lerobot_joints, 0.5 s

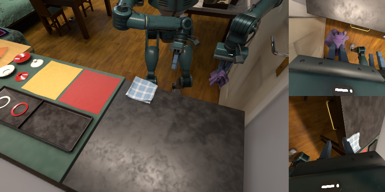R joints 89 9 -103 111 -126 99 34, 428 -9 837, 56 -20 -81, 76 -27 59, 37. L joints 104 31 -105 78 103 -86 24, 546 178 913, 0 0 -100, -35 -94 0, 11. Torso joints 304. Base. Camera 1061 -118 1414, -60 -6 -79, -3 100 -5
{"right_j1.pos": 88.6, "right_j2.pos": 9.1, "right_j3.pos": -102.7, "right_j4.pos": 111.4, "right_j5.pos": -126.3, "right_j6.pos": 98.7, "right_j7.pos": 33.7, "right_grip.pos": 33, "left_j1.pos": 103.9, "left_j2.pos": 31.4, "left_j3.pos": -104.6, "left_j4.pos": 77.8, "left_j5.pos": 103.1, "left_j6.pos": -85.6, "left_j7.pos": 24.1, "left_grip.pos": 10, "t1.pos": 303.6, "forward.pos": 0.0, "left.pos": 0.0, "turn_left.pos": 0.0}

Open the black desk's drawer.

{"right_j1.pos": 83.5, "right_j2.pos": 7.1, "right_j3.pos": -107.6, "right_j4.pos": 98.1, "right_j5.pos": -132.3, "right_j6.pos": 88.9, "right_j7.pos": 28.3, "right_grip.pos": 33, "left_j1.pos": 103.9, "left_j2.pos": 31.4, "left_j3.pos": -104.6, "left_j4.pos": 77.8, "left_j5.pos": 103.1, "left_j6.pos": -85.6, "left_j7.pos": 24.1, "left_grip.pos": 6, "t1.pos": 303.6, "forward.pos": 0.0, "left.pos": 0.0, "turn_left.pos": 0.0}
